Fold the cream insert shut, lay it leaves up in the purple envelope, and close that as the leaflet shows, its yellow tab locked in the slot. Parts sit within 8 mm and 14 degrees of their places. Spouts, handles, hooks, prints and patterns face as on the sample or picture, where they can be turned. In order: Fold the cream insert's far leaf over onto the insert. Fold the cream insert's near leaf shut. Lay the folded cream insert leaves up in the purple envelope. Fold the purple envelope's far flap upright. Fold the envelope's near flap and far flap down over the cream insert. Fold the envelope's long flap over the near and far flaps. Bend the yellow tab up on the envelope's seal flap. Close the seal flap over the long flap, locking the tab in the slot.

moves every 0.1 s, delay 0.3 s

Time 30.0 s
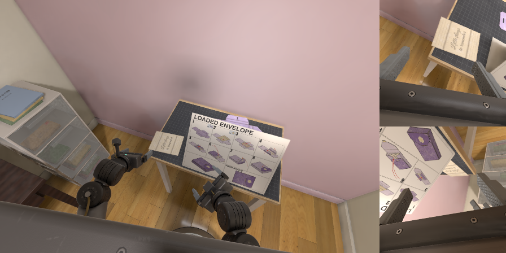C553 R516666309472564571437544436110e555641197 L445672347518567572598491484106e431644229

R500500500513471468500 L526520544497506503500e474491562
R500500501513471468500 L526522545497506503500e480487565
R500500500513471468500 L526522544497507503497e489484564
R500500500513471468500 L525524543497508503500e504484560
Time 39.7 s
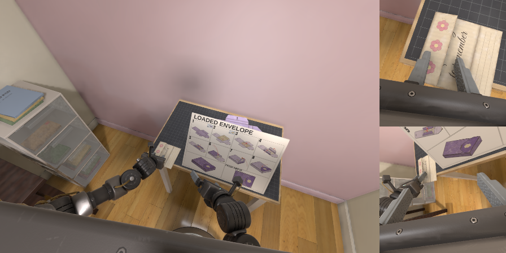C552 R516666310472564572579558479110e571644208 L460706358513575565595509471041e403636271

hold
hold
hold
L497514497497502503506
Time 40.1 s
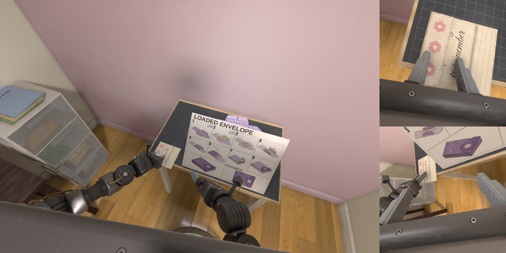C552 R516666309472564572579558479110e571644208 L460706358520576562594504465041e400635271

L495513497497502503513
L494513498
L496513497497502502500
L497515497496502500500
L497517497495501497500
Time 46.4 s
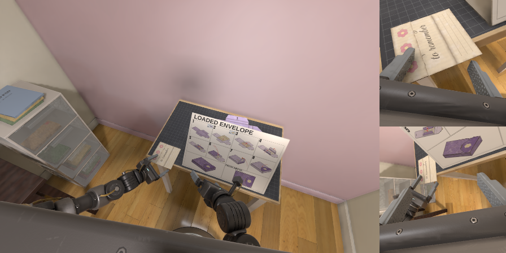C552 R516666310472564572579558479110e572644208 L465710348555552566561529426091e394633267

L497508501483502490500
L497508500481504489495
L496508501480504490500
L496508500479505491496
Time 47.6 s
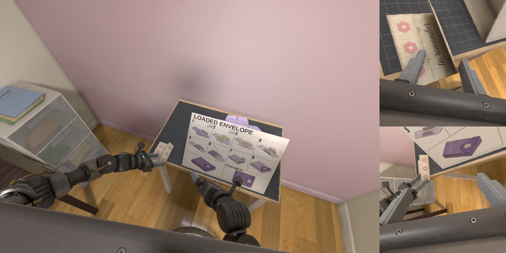C552 R515666310472564572579558479110e571644208 L463705351567564537560483422052e387623284

L498516501496485507500
L497516501498484507497
L496517501499483507500
L497517500500483507500
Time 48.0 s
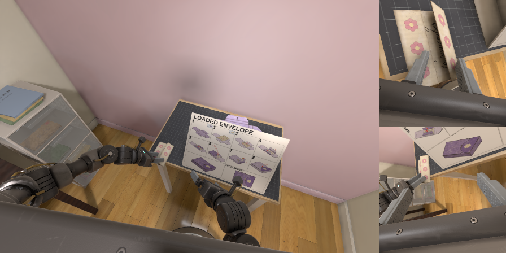C552 R515666309472564572579558479110e571644208 L462705354561572534567476430045e388622288

L496517500500484508500
L496517500499484508500
L496517499499487507500
L496516499498490505500
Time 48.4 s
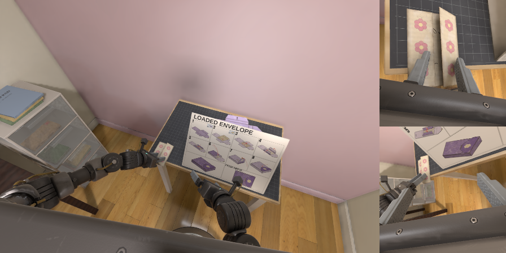C552 R515666310472564572579558479110e571644208 L463705355547574548582484445042e390626282

L496516498497494503500
hold
hold
hold
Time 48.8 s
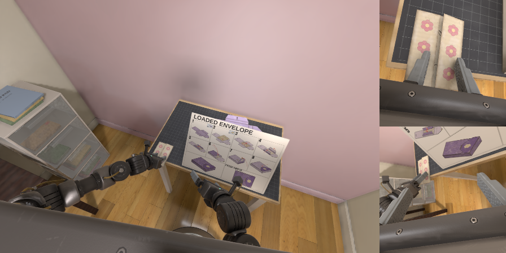C552 R515666310472564572579558479110e571644208 L462706356532575557591493458042e394630278

L498514497496499500506
L499513496
L500515496498499503500
L498518497499499506500
L498520497499500508500
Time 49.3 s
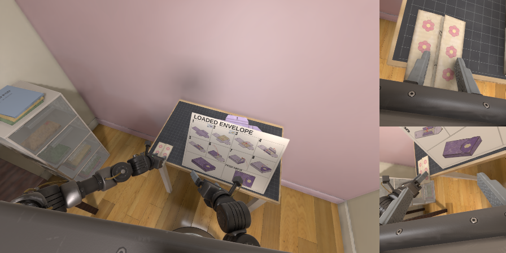C552 R515666310472564572579558479110e571644208 L463706356528576559592495462042e395630278

L498521497499500507500
L498521498498500506500
hold
L498522499
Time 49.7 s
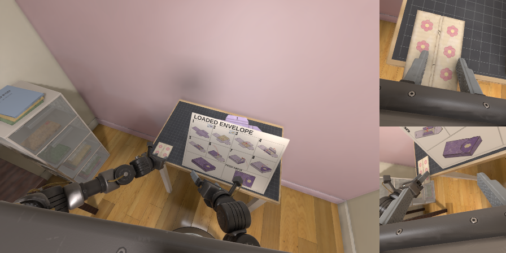C552 R516666310472564572579558479110e571644209 L463706356524576561593501462048e396631278

hold
L499522500
hold
L499521501
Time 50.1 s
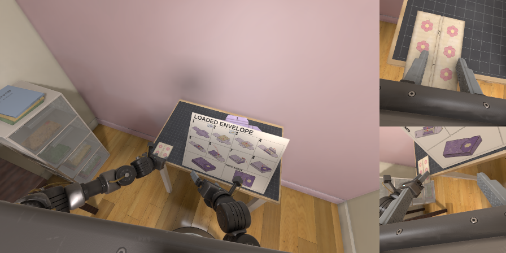C552 R516666310472564572579558479110e571644209 L463706356523575562593502462048e397631279

L499521502
hold
L500521503
hold
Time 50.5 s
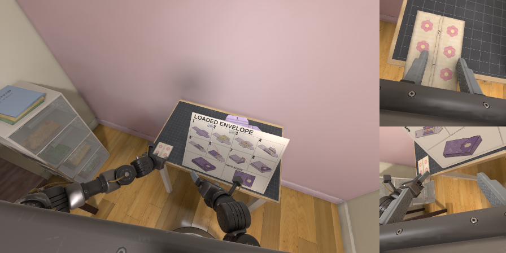C552 R516666310472564572579558479110e572644209 L464706357523575561593502462048e397631279

L500521504
L500521504499500505500
hold
hold
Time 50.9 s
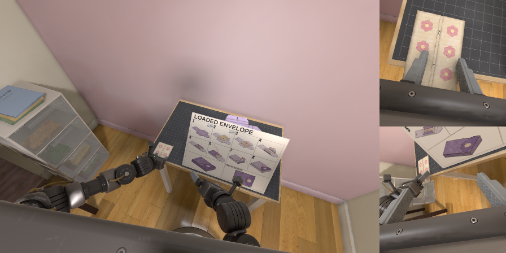C552 R516666310472564572579558479110e572644209 L464706357523576561592502462048e397631280

L500513505497500503500
L500505504497500502500e504502500
L499496503498499500500
L498488502500498499517
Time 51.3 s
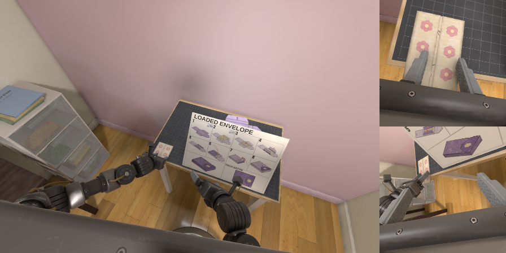C552 R516666310472564572579558479110e572644210 L464706357524576561592502461048e397631280

L495486498501499499500
L494490493502499499535
R500500499500499500500 L493496492
L494499494502499500536
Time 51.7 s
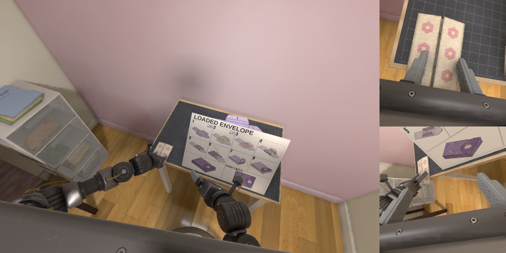C553 R516666309472564571579558479110e571644207 L463703355524577559592500462048e396631276

L495500496502499500500
L496501496502500499510
L495501495502500499500
L495502494502499499500
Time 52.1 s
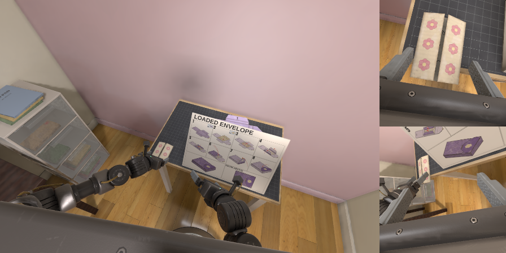C553 R516666309471564571579558480110e572644208 L461702354524576561593500463094e392630275

L496502495
L499501498501500500500
hold
hold
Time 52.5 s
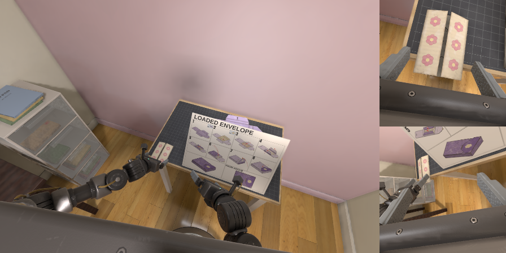C553 R516666309471564571579558480110e572644208 L459702351525574563593500464104e391629272

L500501500
L500504500
L500510500500499499500
L500514500
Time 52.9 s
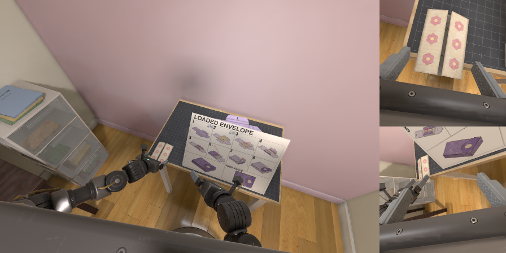C553 R516666309471564571579558480110e572644208 L459702351525573563593500463104e390629271

L499514500
L500509500
L500504500
hold
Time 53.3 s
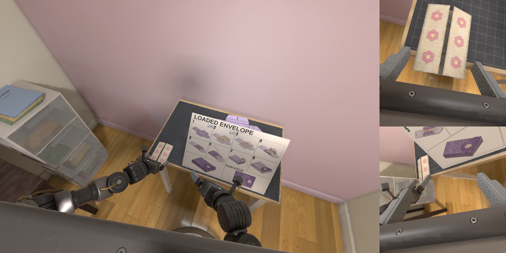C553 R516666309471564571579558480110e572644208 L459706351525573564593499464104e392630271

hold
L500500500500500500497
L500500500500500500496
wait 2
L500500500500500500497
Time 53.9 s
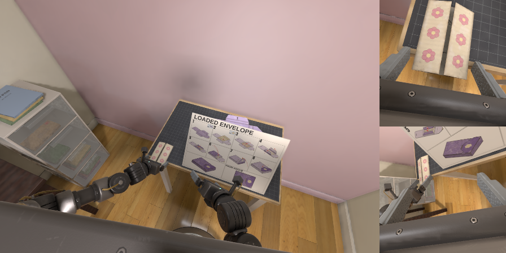C553 R516666309471564571579558480110e572644208 L458708351525573564593499464104e393631271

hold
L500500500500500500497
hold
L500500500500500500497
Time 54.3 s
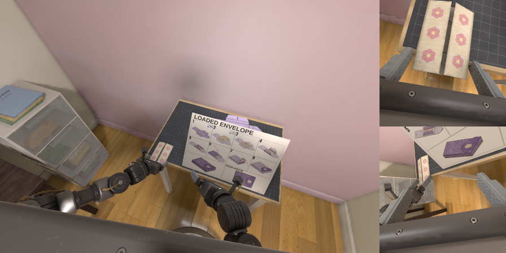C553 R516666309471564571579558480110e572644208 L458708351525573564593499464097e393631271

hold
L500500500500500500497
hold
hold
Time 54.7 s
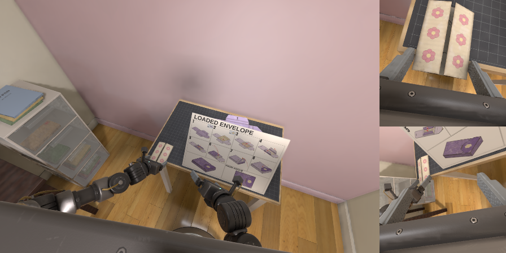C553 R516666309471564571579558480110e572644208 L458708351525573564593499464091e393631271

hold
hold
hold
R502496501501498499500 L500499500
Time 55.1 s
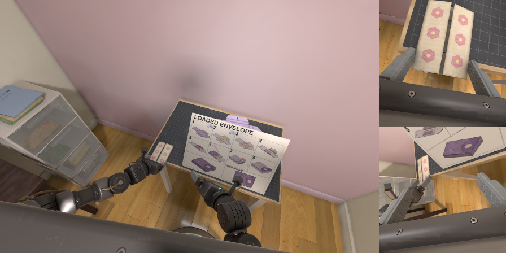C553 R516666309471564571579558480110e572644208 L458708351525573564593499464089e393631271

R504490503502496498500 L500498500
R507481507503491495500 L500495500
R509474511504487493500 L501493500
R510469515505484492500 L500489500500501500500
R509468517505483492500 L500486501500503500500
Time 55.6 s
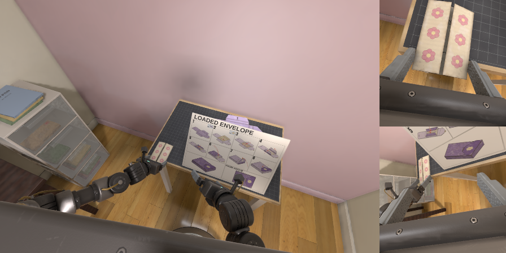C553 R517664310470564571581557483110e574644209 L458707351525573564593499464089e393631271

R508470517505484493500 L499480503500507501500
R509472517504485493500 L499475504500511500500
R508474517504485492500 L498470506500514500500
R510475520504484491500 L497467507500515500500
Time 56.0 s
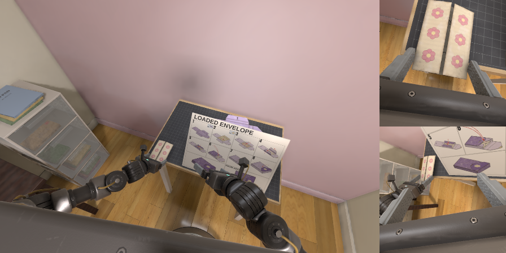C553 R520653315463563569587549502110e592642225 L458703351526573563593499463089e390629272

R509475521503483491500 L495464508500516500500
R509474523503483491500 L495461508500516500500
R508474524503483491500 L495460509500516500500
R507475526504483491500 L495461509500516500500
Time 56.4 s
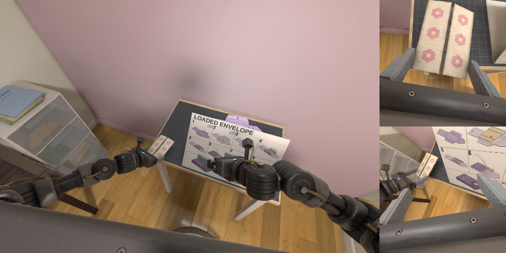C553 R524640323456562564589536526110e616623261 L458690353537573557584500445089e382622276

R506474527504482491500 L494461510499517500500
R505476528504482491500 L494461510499517500500
R504477529505483491500 L495462510500517500500
R503479530505483491500 L496464509500517500500
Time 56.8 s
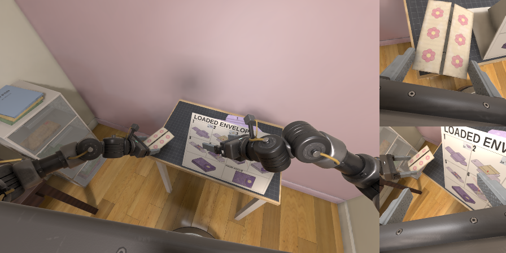C553 R527630333450565557585523548110e622602281 L455675357549573548570501428089e374610284

R502481529505483492500 L496469507500517500500
R501484529505484492500 L497473505500517500500
R501488525504487493500 L498480503500514500500
R500491517503491495500 L500487501500510500500
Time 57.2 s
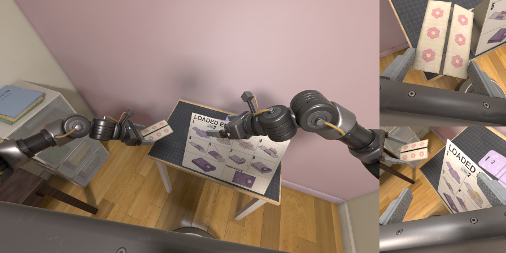C553 R528622343446568550575511565110e623590290 L454662360557573537554501416089e370599292

R500496509502495497500 L500494500499506500500
R500498502501498499500
hold
hold
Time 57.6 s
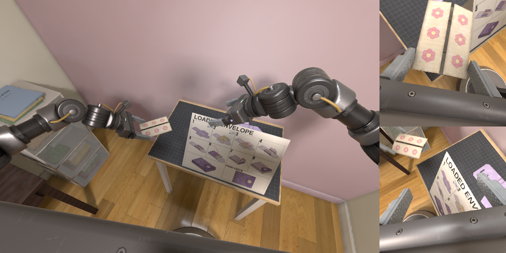C553 R529617353444571543561501579110e620583295 L453653362563573525536501407089e369593297

hold
B501500500
B507500496
B518500487
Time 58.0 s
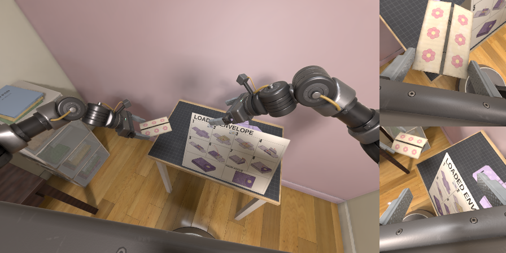C553 R529616354444571543560500580110e620582296 L453653362564573524535500406089e370593298

R501501502 B532499477
R503503505 L503502504500500500500 B545499469
B555498463
L503502505 B562498459
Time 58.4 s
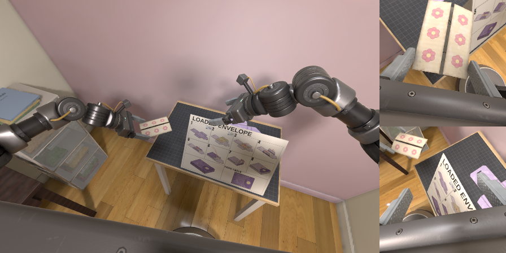C552 R529616354444571543560499580110e621582298 L453653362564573524535500406089e370593300

B566497455
B567497456
B563497457
L501500499 B557498463
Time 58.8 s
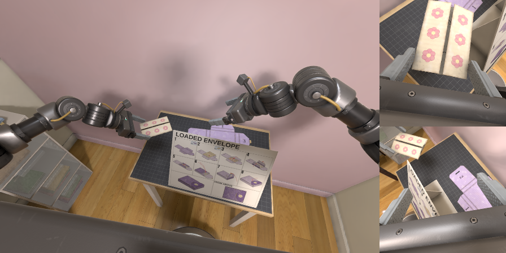C553 R529617354444571543561500580110e619582294 L453653362564573524535500406089e368593292

B548499469
B538499475
B524499483
L498497495
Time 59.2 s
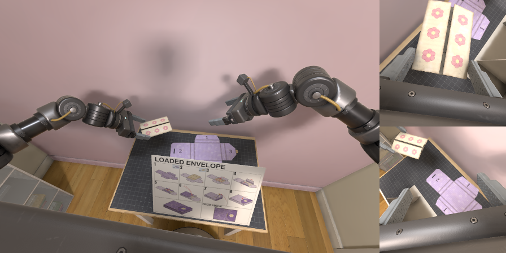C553 R529617353444571543560500580110e619582294 L453653361564573524535500406089e368593293

L498497495
hold
R498498497
hold
